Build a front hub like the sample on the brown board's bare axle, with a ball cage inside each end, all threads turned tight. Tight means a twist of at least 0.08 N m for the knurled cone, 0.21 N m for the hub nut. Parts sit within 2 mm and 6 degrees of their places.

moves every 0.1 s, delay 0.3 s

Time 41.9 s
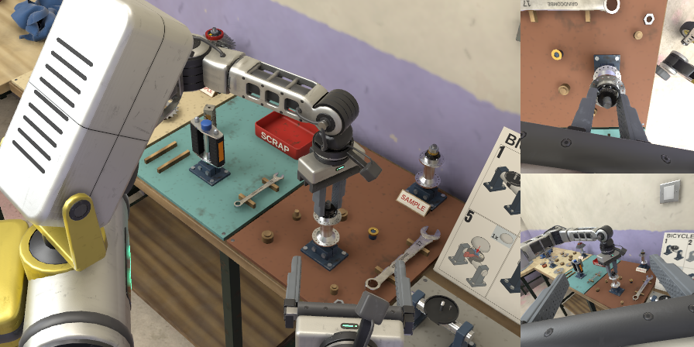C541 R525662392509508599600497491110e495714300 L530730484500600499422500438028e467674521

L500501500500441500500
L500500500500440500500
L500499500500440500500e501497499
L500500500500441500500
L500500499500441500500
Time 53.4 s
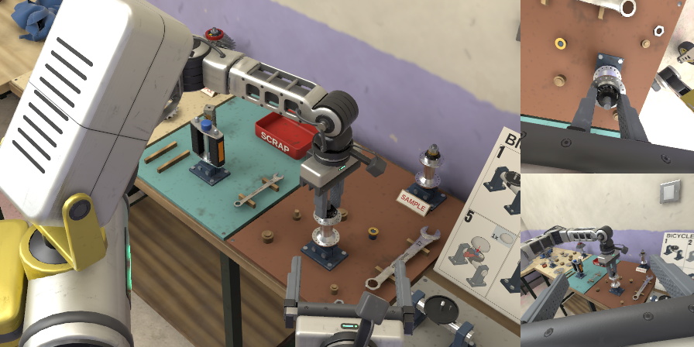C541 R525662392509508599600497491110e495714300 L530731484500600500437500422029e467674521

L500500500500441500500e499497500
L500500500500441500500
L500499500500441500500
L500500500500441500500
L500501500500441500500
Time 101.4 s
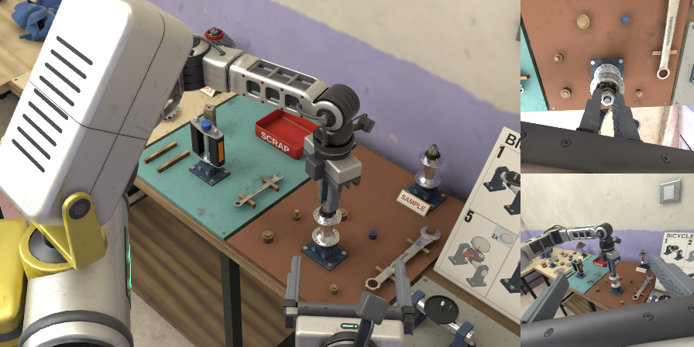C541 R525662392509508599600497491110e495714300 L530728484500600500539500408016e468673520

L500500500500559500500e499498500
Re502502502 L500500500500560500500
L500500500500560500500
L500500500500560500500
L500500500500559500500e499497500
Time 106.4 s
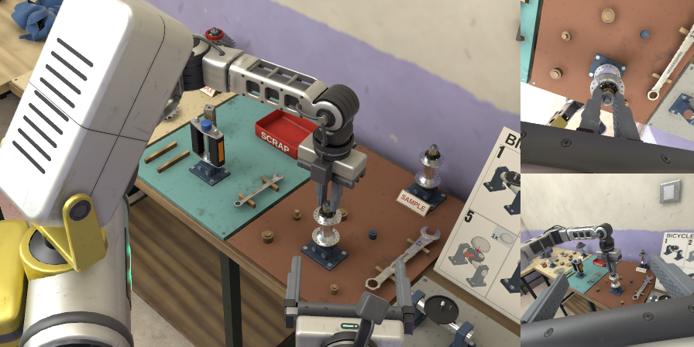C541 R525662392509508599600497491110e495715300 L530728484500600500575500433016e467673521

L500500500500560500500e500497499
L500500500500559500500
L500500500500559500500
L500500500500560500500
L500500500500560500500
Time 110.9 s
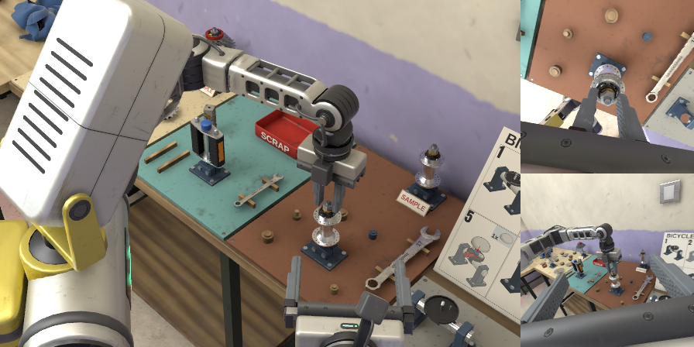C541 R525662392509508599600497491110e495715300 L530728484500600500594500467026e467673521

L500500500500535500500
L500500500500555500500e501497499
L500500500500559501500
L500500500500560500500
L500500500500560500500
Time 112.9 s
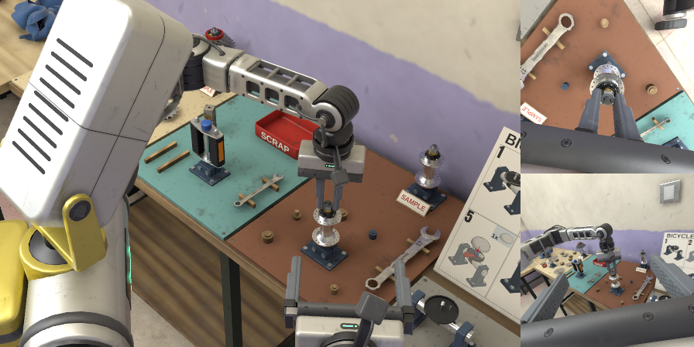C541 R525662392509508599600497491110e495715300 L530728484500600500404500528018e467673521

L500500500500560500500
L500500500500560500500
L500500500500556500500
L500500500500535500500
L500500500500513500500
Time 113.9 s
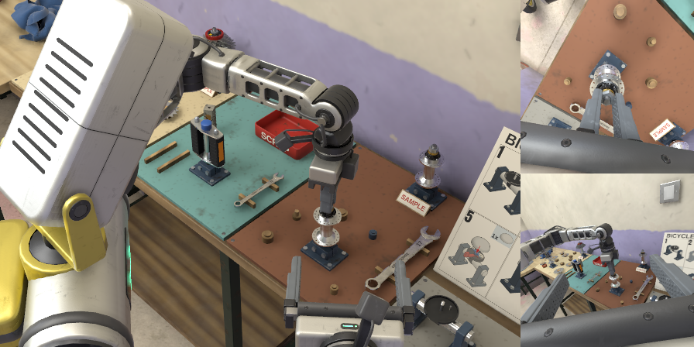C541 R525662392509508599600497491110e495715300 L530728484500600500536500593016e467674521

hold
L500500500500497500500
L500500500500477500500
L500500500500456500500e499498500
L500500500500447500500
L500500500500445500500
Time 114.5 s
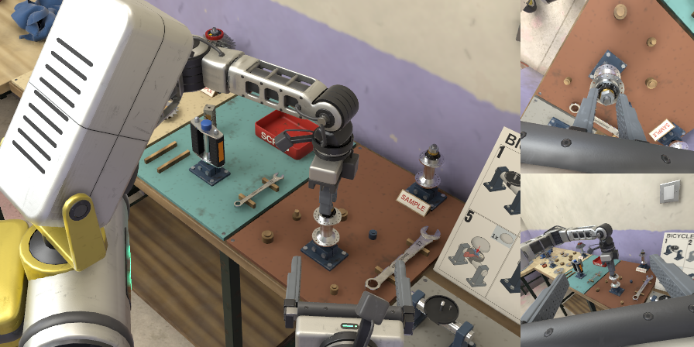C541 R525662392509508599600497491110e495715300 L530728484500600500534500594026e467674521

L500500500500444500500
L500500500500444500500e499498500
L500500500500445500500
L500500500500445500500
L500500500500445500500
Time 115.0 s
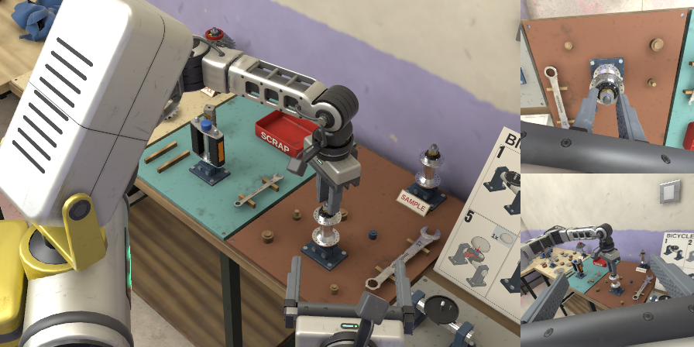C541 R525662392509508599600497491110e495715300 L530728484500600500435500576026e467674521

L500500500500448500482
L500500500500468500500e499497500
L500500500500489500500
hold
L500500500500503500500
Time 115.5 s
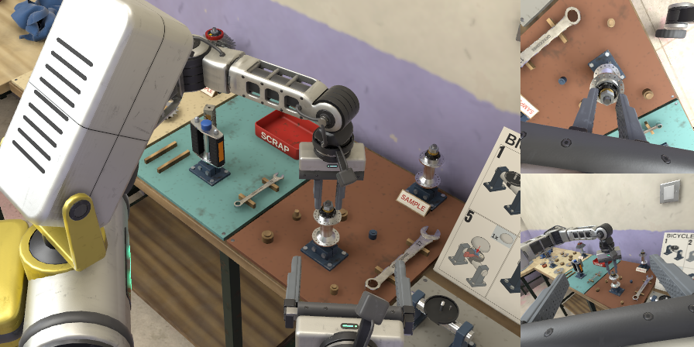C541 R525662392509508599600497491110e495715300 L530728484500600501400500495020e468674520

L500500500500524500500
L500500500500546500500
L500500500500556500500
L500500500500558500500
L500500500500558500500
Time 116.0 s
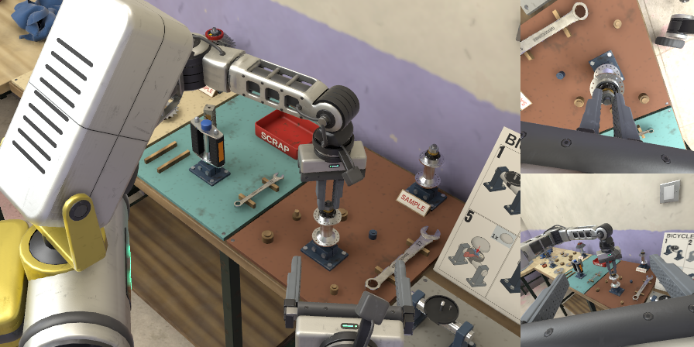C541 R525662392509508599600497491110e495715300 L530728484500600501400500499016e468673520

L500500500500559500500e499498500
L500500500500559500500
L500500500500555500500
L500500500500536500500
hold
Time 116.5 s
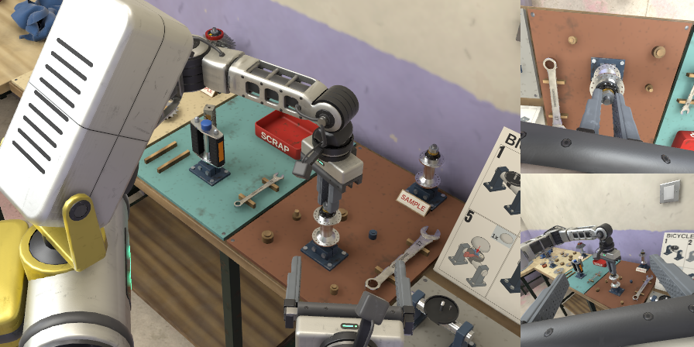C541 R525662392509508599600497491110e495715300 L530728484501600500450500587016e467674521

hold
L500500500500503500500
hold
L500500500500503500516
hold
hold
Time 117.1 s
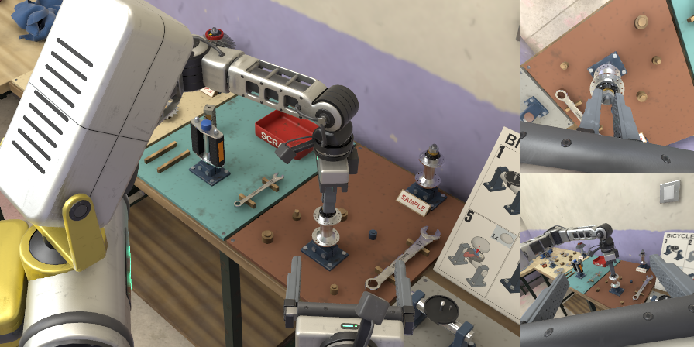C541 R525662392509508599600497491110e495715300 L530728484501600500498500600016e467674521

hold
L500499500
L500491500
L499481500
L496470499
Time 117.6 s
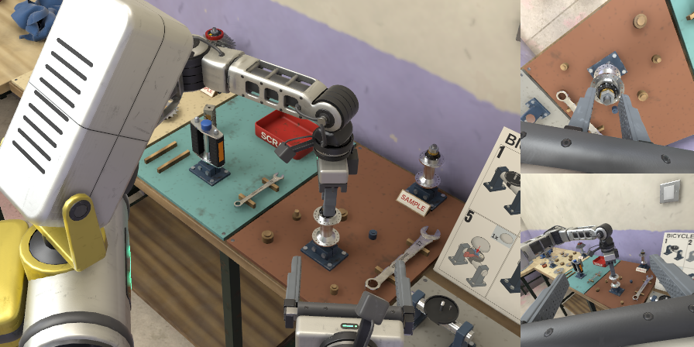C541 R525662392509508599600497491110e495715300 L530728484501600500501500600032e467674521

L491463497
L482464494
L475469492e487486505
L477479493e489490504
L483488495
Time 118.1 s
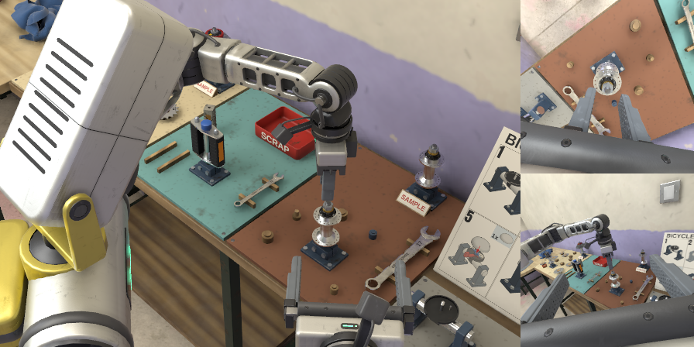C541 R525662392509508599600497491110e495715300 L528716484501600500501500600032e466670521

L491495498
hold
L500500500
hold
hold
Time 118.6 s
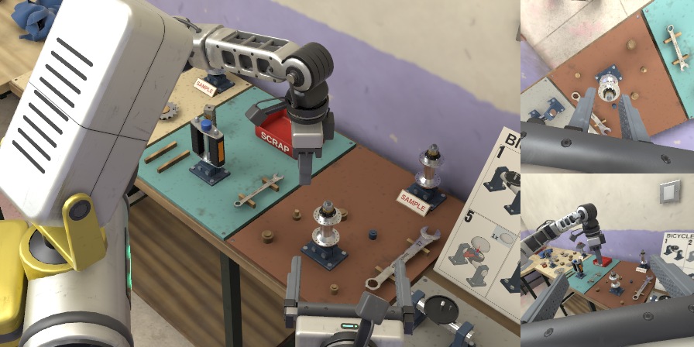C541 R525662392509508599600497491110e495715300 L518705481501600500501500600032e461666523

hold
hold
hold
hold
hold
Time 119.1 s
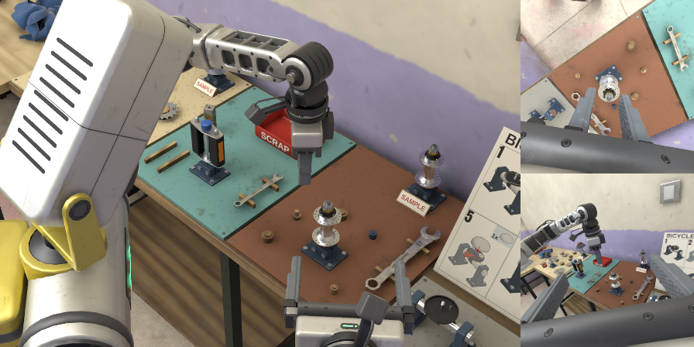C541 R525662392509508599600497491110e495715300 L518705481501600500501500600032e461666523

hold
hold
hold
hold
hold
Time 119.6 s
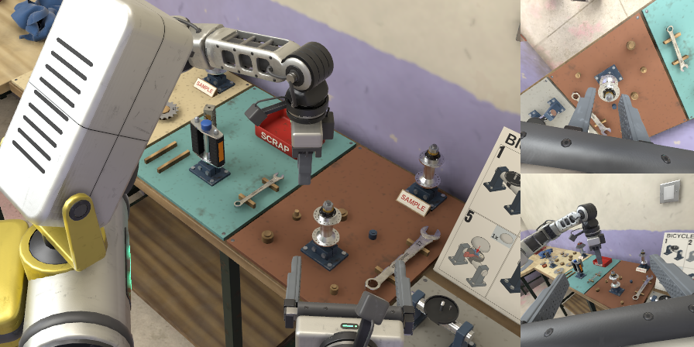C541 R525662392509508599600497491110e495715300 L518705481501600500501500600032e461666523

done
